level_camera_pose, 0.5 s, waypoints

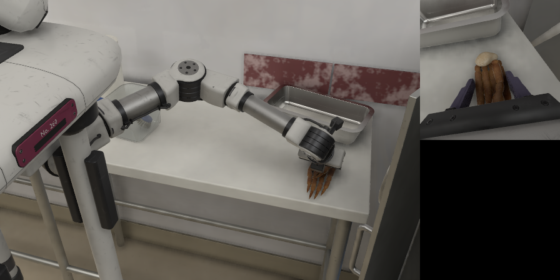R 306 768 973, 30 73 62, 89 1 -45, 67. Camera 788, -1 58 82, 100 2 0
R577692493530573562589501455067

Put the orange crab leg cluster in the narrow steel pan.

R577692493531573562589501455060
